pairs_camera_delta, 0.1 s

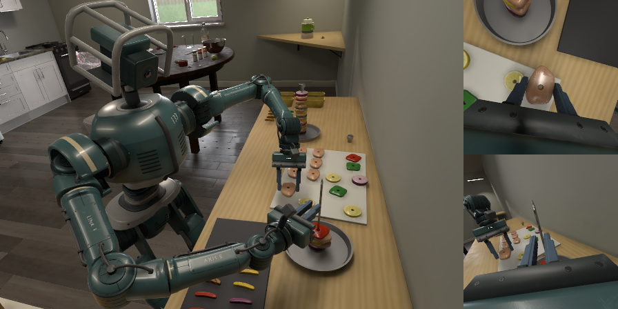R 212 138 772, 72 -38 58, 69 32 -65, 14. L 195 113 1011, 1 98 17, -97 -3 22, 51. Base. Camera 704, -9 -86 -50

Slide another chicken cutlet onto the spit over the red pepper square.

R: position x=-21 y=-27 z=-35 rotation rx=+0.1 ry=-0.1 rz=-0.2 | L: position x=+3 y=-18 z=-36 rotation rx=-0.8 ry=-7.8 rz=-4.5 grip=-1 | base forward=+0 left=+0 turn_left=+0.0
